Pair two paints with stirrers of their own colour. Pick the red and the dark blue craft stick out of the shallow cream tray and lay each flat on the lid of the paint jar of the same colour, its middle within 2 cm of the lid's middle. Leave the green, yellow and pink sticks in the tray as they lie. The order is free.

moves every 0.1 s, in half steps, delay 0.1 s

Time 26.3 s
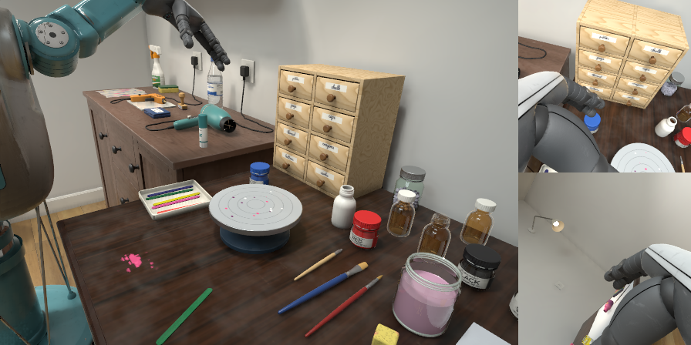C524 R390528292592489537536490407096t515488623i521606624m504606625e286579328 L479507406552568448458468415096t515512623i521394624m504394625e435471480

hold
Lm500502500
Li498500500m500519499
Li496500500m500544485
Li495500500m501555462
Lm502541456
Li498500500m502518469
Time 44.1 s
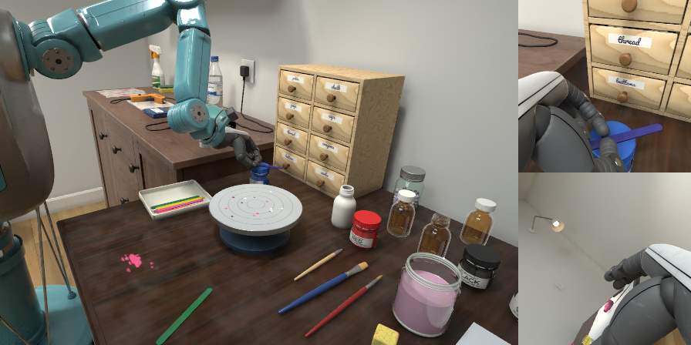C524 R390528292592489537536490407096t515488623i521606624m504606625e287580328 L506576434562577486479500402000t518465606i519445608m507456567e460483455

Lt500502500i500498500
Lt500503501i500497500
Lt500503500i499497500
Lt500507500i499492500m500500502
Lt500507500m500501504
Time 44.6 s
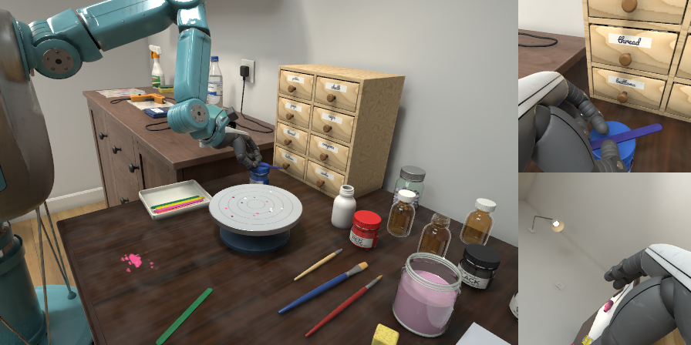C524 R390528292592489537536490407096t515488623i521606624m504606625e287580328 L506576434562577486479500402006t518469606i518441608m507456568e460483455

Lt499504500i499493500m500501505
Li499496500m500500504
L500498500t499502500i499495500m500500503
L500492500
L499482498t499506500i499494500
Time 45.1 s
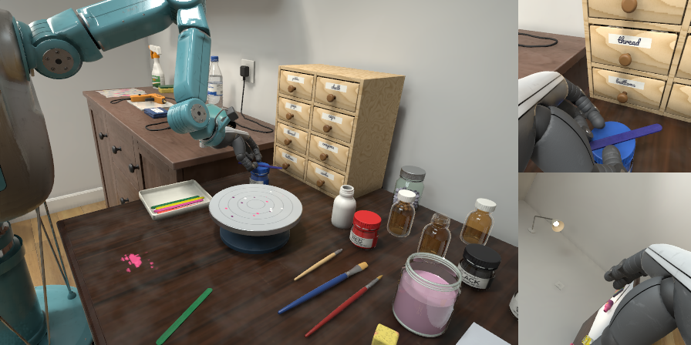C524 R390528292592489537536490407096t515488623i521606624m504606625e287580328 L506575434562577486479500402014t517474606i517432608m507457573e460483455

L494472495t499510501i499492500
L484464487500498500500t497512507i498488505
L466458468497492499500t498514513i498485513
L449460450494486499500t499515515i499488516
L442468441493478497500t503510511e515508473
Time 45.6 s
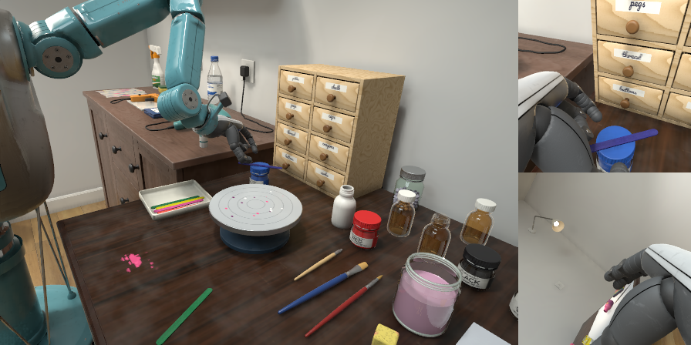C524 R390528292592489537536490407096t515488623i521606624m504606625e287580328 L500567429563576487482498402039t515490616i514415618m507457574e458477454

L438480436492474498500t502505505i501498504e523516452
L437490434492472498500i501498502e526516436
L436496435490470500500t500501501i500498501e521510422
L436502435490470500500t500501500e517504415
L437510437489470498500t499501500
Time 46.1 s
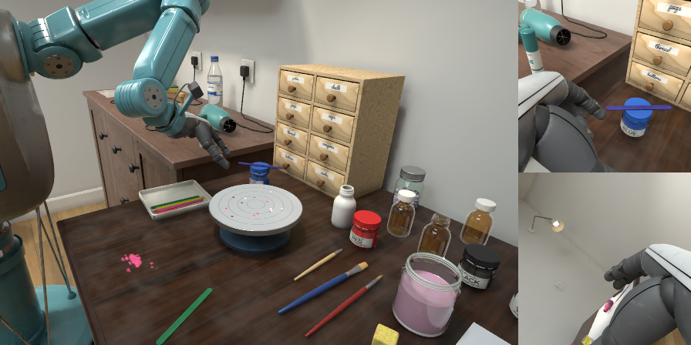C524 R390528292592489537536490407096t515488623i521606624m504606625e287580328 L483562412567575499509490401050t517498625i515409626m507457574e464479436

L438518438489470498500
L439528440490470500500t499500500
L441542443490470500500e507536422
Re500500500 L449552450490474500500e508552434
L465554463493484500500e504550446
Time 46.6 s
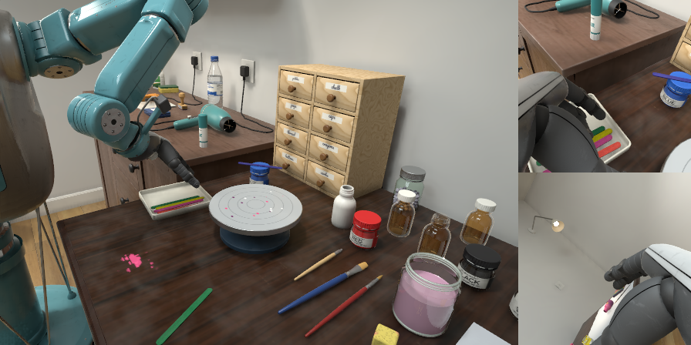C524 R390528292592489537536491407096t515488623i521606624m504606625e287580328 L468571397567573510534482408050t515498625i515409626m507457574e465486413

L478548479496492501500
L489538491
L497526495
hold
hold
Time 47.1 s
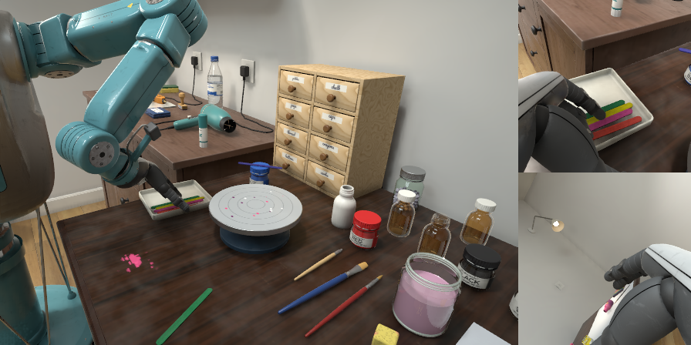C524 R390528292592489537536490407096t515488623i521606624m504606625e287580328 L465579394567574511537480409050t515498625i515409626m507457574e465492407

hold
L502508499
L503514498498500501500
L503518498
L502516499
L500514500
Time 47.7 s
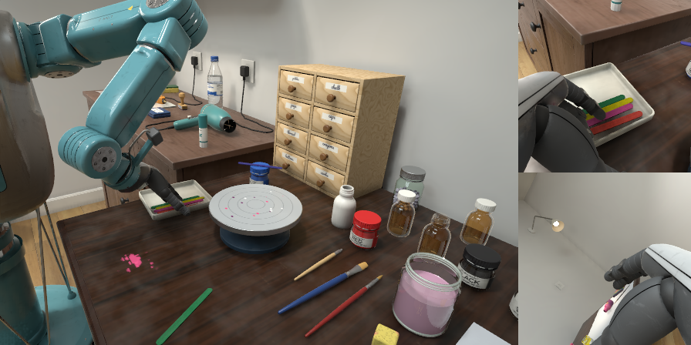C524 R390528292592489537536490407096t515488623i521606624m504606625e287580328 L465581394566574511537480409050t515498625i515409626m507457574e465493406

L499510503
L494506512
L487504524
L483504529i499496499
L482504530
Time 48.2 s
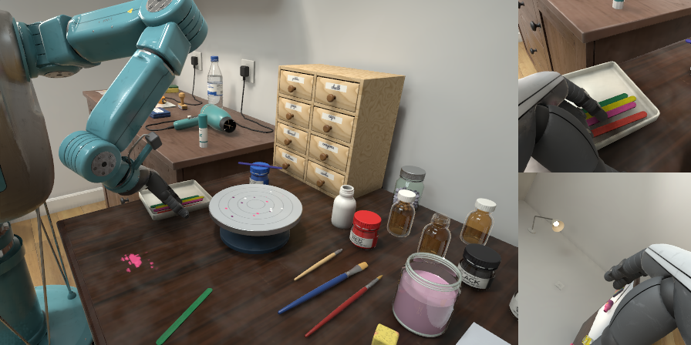C524 R390528292592489537536491407096t515488623i521606624m504606625e287580328 L464583396566574511537480409048t515498625i516412626m507457574e466494406

L482504530i498494499
L483502529i498494499
L489502520i498494499
L495502511i498494499
L498492504
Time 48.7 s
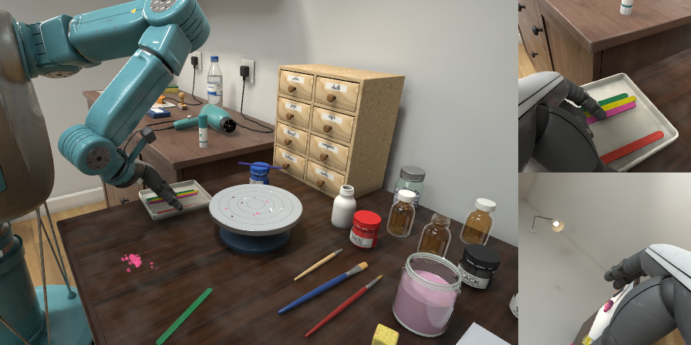C524 R390528292592489537536490407096t515488623i521606624m504606625e287580328 L459583403566574511537480409050t515498625i516410625m507457574e466494409

L502484499i498495499
L512486482i500499500
L522494465i501503501
L530498455e496506483
Re496496501 L528500456
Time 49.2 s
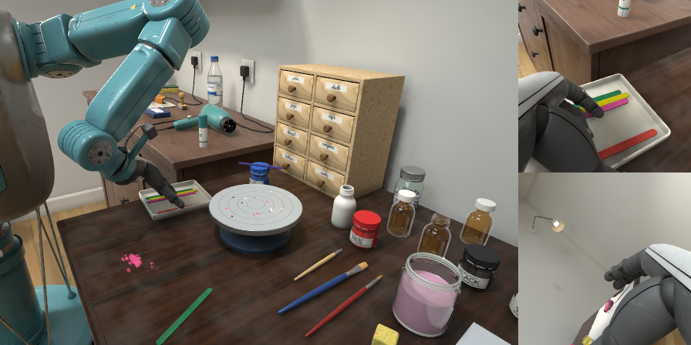C524 R390528292592489537536490407096t515488623i521606624m504606625e287580328 L462581398566574511537480409051t515498625i515407625m507457574e466493408

L523500462
L515500473
L508508487
L504516495
L502514499
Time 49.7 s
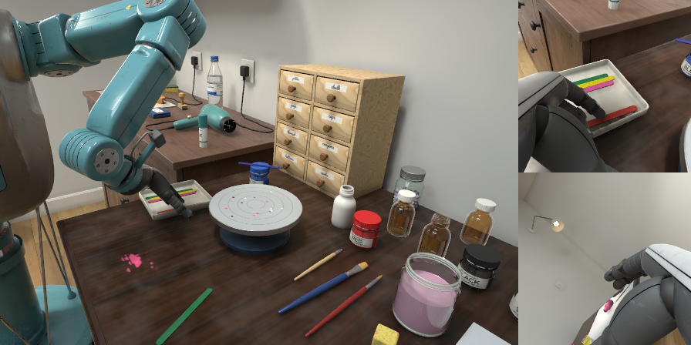C524 R390528292592489537536491407096t515488623i521606624m504606625e286580328 L467582391566574511537480409051t515498625i515408625m507457574e465494404

L498508501
L493506515500496500500
L488504528500494500500
L483504536498492501500
L484504533498490501500i498497499
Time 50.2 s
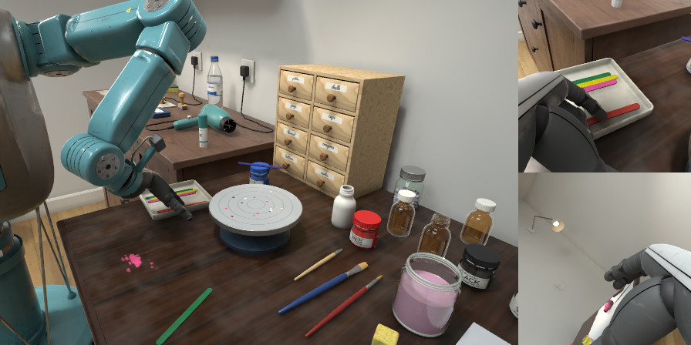C524 R390528292592489537536490407096t515488623i521606624m504606625e286580328 L465583395566574513539480410049t515498625i516411626m507457574e466494406

L489504522
L495502511i498495499
L499492506i498494499e502502511
L499482506500498500500t500499500i499499496
L499482506503498501500t500495496i500510488
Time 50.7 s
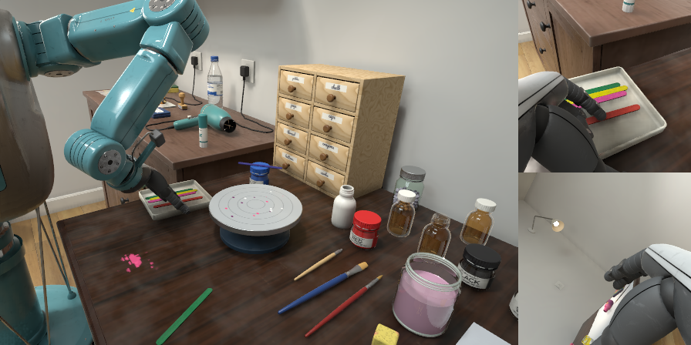C524 R390528292592489537536490407096t515488623i521606624m504606625e287580328 L463582399565574515543480412051t515498625i515408625m507457574e466494409

L498486504504500502500t500490489i501514483
L497492507506500501500t500488483i501511487
L497496509507498503500t501491486i502510494
L496500512507498503500t501490492i502510499
L496500512507498503500t501490497i502512500
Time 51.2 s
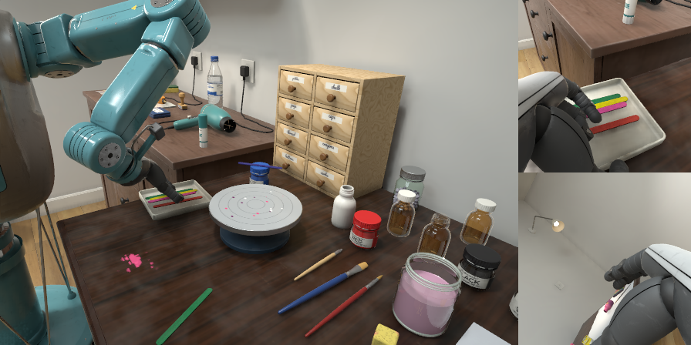C524 R390528292592489537536490407096t515488623i521606624m504606625e287580328 L462579401564575519544485412027t516484608i517427608m507457574e466493410

L496502512t501489499i501510500
L496502512504500502500t501492500i500505500
L496504512507500503500t501494500i500503500
L495504513507500503500t500495500
L496506512507498503500t499502498i501505498m500500499
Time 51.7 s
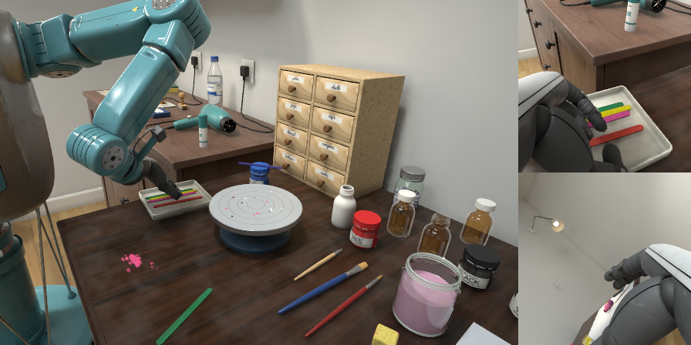C524 R390528292592489537536490407096t515488623i521606624m504606625e287580328 L461580404562575523545490411009t518471607i518437608m507457574e467493410

L497508514507498503500t500502500i500501500m500500501
L496510512t500499500m500500501
L496510512506500501500t501495498i501504498m500500499
L495512511507500503500t500499500i500499500m500499500
L497514509507500503500t500499500
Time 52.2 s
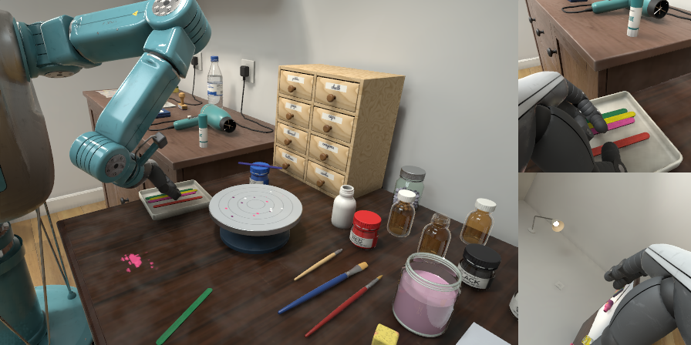C524 R390528292592489537536490407096t515488623i521606624m504606625e287580328 L460582408560575528546496411003t518468605i519442607m507457574e467496408

L497514507504498502500
L499512506
L499510503501500502500
L498510501503500501500
hold
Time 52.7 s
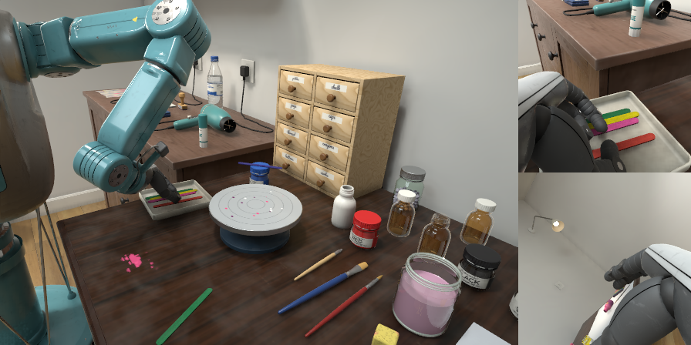C524 R390528292592489537536490407096t515488623i521606624m504606625e287580328 L460585409559575530546499411005t518467606i518439608m507456574e467499407

hold
hold
L503502501499500503500
L504506499497500507500
L504508499496498508500
